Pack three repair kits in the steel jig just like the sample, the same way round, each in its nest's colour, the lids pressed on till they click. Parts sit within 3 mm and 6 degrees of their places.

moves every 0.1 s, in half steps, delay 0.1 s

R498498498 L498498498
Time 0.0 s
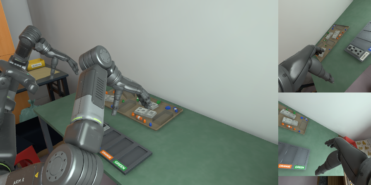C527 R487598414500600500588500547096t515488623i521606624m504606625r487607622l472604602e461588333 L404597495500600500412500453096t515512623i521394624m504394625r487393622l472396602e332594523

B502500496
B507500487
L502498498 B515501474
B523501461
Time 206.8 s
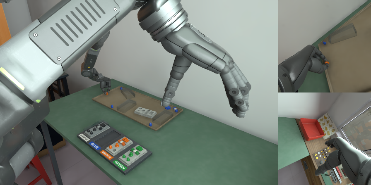C527 R524548333500600500599500487096t515488623i521606624m504606625r487607622l472604602e445537292 L439660573504600504433506426000t515464624i516444625m507457569r490459561l479460555e446553518

Lm500500497r500499497l500499498e546546472
Le538550475
Lm500499497r500499498l500499498e536552473
Le534558472
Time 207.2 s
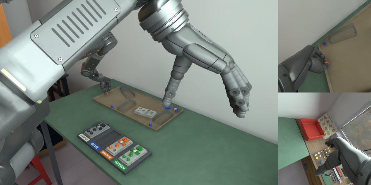C527 R524548333500600500599500487096t515488623i521606624m504606625r487607622l472604602e445537292 L439660574504600504433506426000t515464624i516444625m507456565r490459558l479459552e455562513

Le533562468
Lt502488496r499499499l500499499e527564469
Le521564470
Le517564469
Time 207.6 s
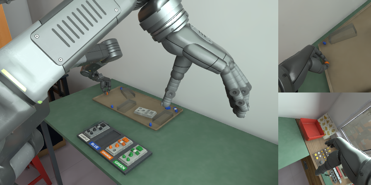C527 R524548333500600500599500487096t515488623i521606624m504606625r487607622l472604602e445537292 L439660573504600504433506426000t515464624i516444625m507455563r490458556l478459551e461574507

Le511570468
Le507572468
Le501572469
Le495572470
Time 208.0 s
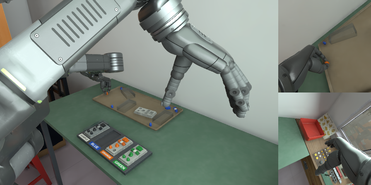C527 R524548333500600500599500487096t515488623i521606624m504606625r487607622l472604602e445537292 L439660573504600504433505426000t515464624i516443625m507455563r490458556l478458551e464588501

Le489572471
Le485572472
Le479570473
L500496498e473568474
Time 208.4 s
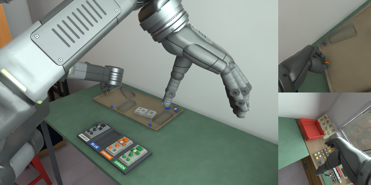C527 R524548333500600500599500487096t515488623i521606624m504606625r487607622l472604602e445537292 L439661573504600504433505426000t515464624i516443625m507455563r490458556l478458551e462602495

Le470566477
Le464564478
Le458562481
Le454560482
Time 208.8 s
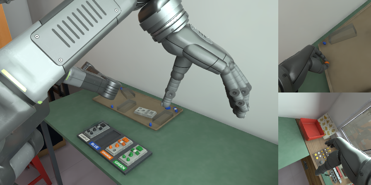C527 R524548333500600500599500487096t515488623i521606624m504606625r487607622l472604602e445537292 L439660573503600504433505426000t515464624i516443625m507455563r490458556l478458551e456616490

Le451558484
Le447554485
Le443550488
Le439546490
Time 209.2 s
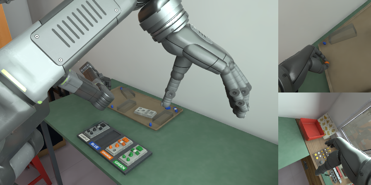C527 R524548333500600500599500487096t515488623i521606624m504606625r487607622l472604602e445537292 L439660573503600504433505426000t515464624i516443625m507455563r490458556l478458551e447627486

Le437542491
Le434538493
L500498500e432534496
Le429530498
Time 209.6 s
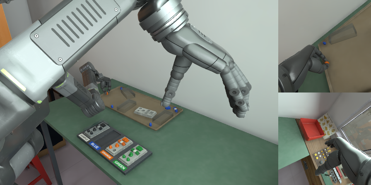C527 R524548333500600500599500487096t515488623i521606624m504606625r487607622l472604602e445537293 L439660573503600504433505426000t515464624i516443625m507455563r490458556l478458551e434636484

L500498498e429524500
L498486498e452512504
L499470496e479502510
L502442487500508498500e495494517
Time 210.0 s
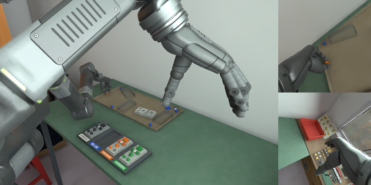C527 R524548333500600500599500487096t515488623i521606624m504606625r487607622l472604602e445537293 L439660573503600504433505426000t515464624i516443625m507455563r490458556l478458551e421641484

L505420471500520498500e498488525
L510428441497540496500
L515460412495560497500
L518484395493572497500e466512492
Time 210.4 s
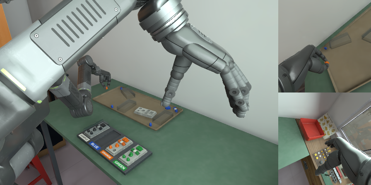C527 R524548333500600500599500487096t515488623i521606624m504606625r487607622l472604602e445537293 L440647568505600503424506435000t515464624i516443625m507455563r490458556l478458551e420640487

L518494391493576497500t502489497r500499500
L520498393493578497500e446514491
L522498393494578499500e413510499
L522500391492578501500e394502508
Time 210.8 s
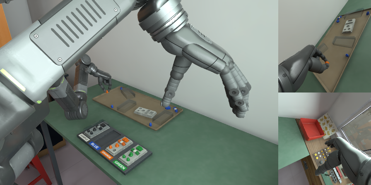C527 R524548333500600500599500487096t515488623i521606624m504606625r487607622l472604602e445537293 L444645547507600497402506480000t516464624i516443625m507455563r490457556l478458550e413642485

L520500391490576500500e405492514
L522500391490576500500e422486520
L522500391492576501500e441482524
L523500388492576503500e458478530
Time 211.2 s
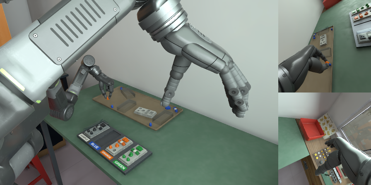C527 R524548333500600500599500487096t515488623i521606624m504606625r487607622l472604602e445537293 L448645525502599490405505532000t516464624i516443625m507455563r490457556l478458550e394641487

L523498388492576503500e478476534
L525498388492576503500e492476538
L524500390492576503500e509476541
L525498388495576505500e528476542
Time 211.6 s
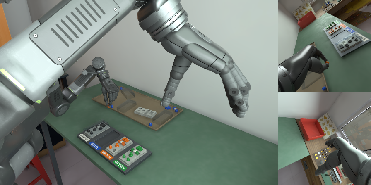C527 R524548333500600500599500487096t515488623i521606624m504606625r487607622l472604602e445537293 L453646503492599488434504575000t516464624i516443625m507455563r490457556l478458550e388637494

L523498388495576505500e546478541
L525498386497576505500e563478538
L525498386497576505500e581478533
L525498388499574504500e597478524
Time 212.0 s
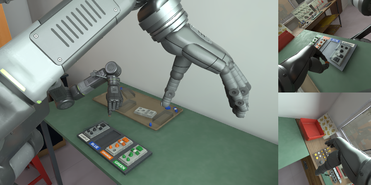C527 R524548333500600499599500487096t515488623i521606624m504606625r487607622l472604602e445537293 L457646481482598492480504598000t516464624i516443625m507455563r490457556l478458550e396632502

L523498386499574506500e614478513
L521498389499572506500e622476499
L522496391499572504500e629472486
L520498393501572504500e635470470
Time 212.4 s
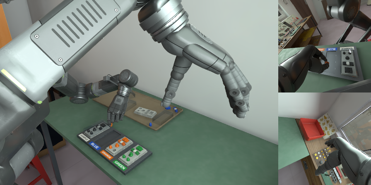C527 R524548333500600499599500487096t515488623i521606624m504606625r487607622l472604602e445537293 L461646460476597503531504595000t516464624i516443625m507455563r490457556l478458550e418628505

L520498391503572504500e638466454
L519504399503566504500e628464441
L517512410502560502500e608466433
L511526433502544502500e576474446
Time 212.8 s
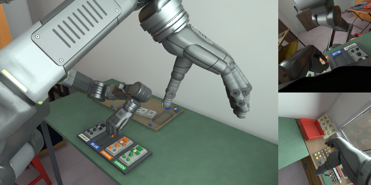C527 R524548333500600500599500487096t515488623i521606624m504606625r487607622l472604602e445537293 L465646439477596517572505569000t516464624i516443625m507455563r490457556l478458550e444621497

L506534462500524500500e540480473
L502534487e516486497
L500522498498502498500e507488505
L498512500e503494506
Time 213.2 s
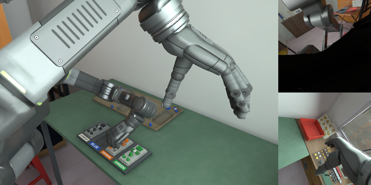C527 R524548332500600500599500487096t515488623i521606624m504606625r487607622l472604602e445537292 L467652430480595523585505553000t516464624i516443625m507455563r490457556l478458550e455617490

hold
hold
hold
hold
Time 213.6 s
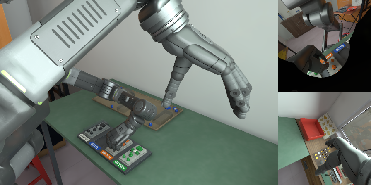C527 R524548332500600500599500487096t515488623i521606624m504606625r487607622l472604602e445537292 L467654430481596523585505552000t516464624i516443625m507455563r490457556l478458550e455616491

hold
hold
L498498502
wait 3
Le507486505
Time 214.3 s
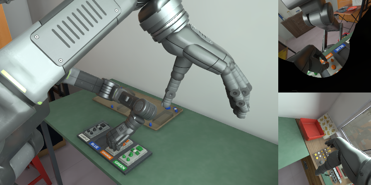C527 R524548333500600500599500487096t515488623i521606624m504606625r487607622l472604602e445537292 L467654431481596522585505552000t516464624i516443625m507455563r490457556l478458550e455616491

Le519464515
Le526448520
Le527444518
L498498500e527442514
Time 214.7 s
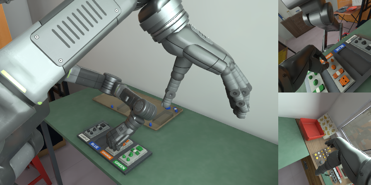C527 R524548333500600500599500487096t515488623i521606624m504606625r487607622l472604602e445537292 L467654431481596523585504552000t516464624i516443625m507455563r490457556l478458550e458610493

Le526444512
Le526444508
Le525444504
Le524444500
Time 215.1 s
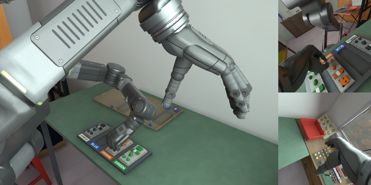C527 R524548333500600500599500487096t515488623i521606624m504606625r487607622l472604602e445537292 L467654431481595523585505552000t516464624i516443625m507455563r490457556l478458550e463599496

Le524444496
Le521444494
Le521444490
Le520448488
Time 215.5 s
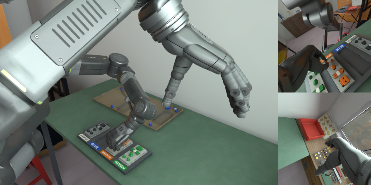C527 R524548333500600500599500487096t515488623i521606624m504606625r487607622l472604602e445537292 L467654431481596523585505552000t516464624i516443625m507455563r490457556l478458550e468588495

hold
hold
hold
hold
hold
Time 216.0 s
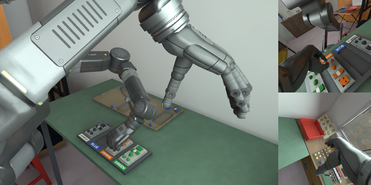C527 R524548333500600500599500487096t515488623i521606624m504606625r487607622l472604602e445537292 L467654431481596522585505552000t516464624i516443625m507455563r490457556l478458550e471581494

hold
L498502500498500498500
L498504500495500497500
L496504501
L498504500
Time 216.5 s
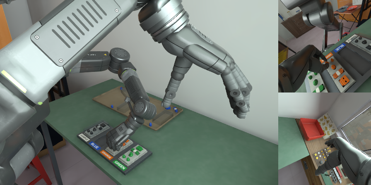C527 R524548333500600500599500487096t515488623i521606624m504606625r487607622l472604602e445537292 L467655431482596521585505552000t516464624i516443625m507455563r490457556l478458550e470581495

L500502498
L501500496498502498500e503496495
L498500498486502490500e489494518
L495500505473500482500
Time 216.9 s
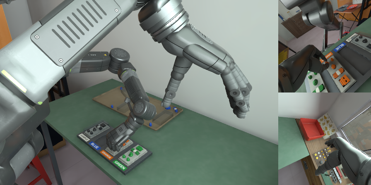C527 R524548333500600500599500487096t515488623i521606624m504606625r487607622l472604602e445537292 L467656430482596520585505552000t516464624i516443625m507455563r490457556l478458550e470581494

L492500512464500480500
L492500514464500480500
L493502509478500488500
L495502505
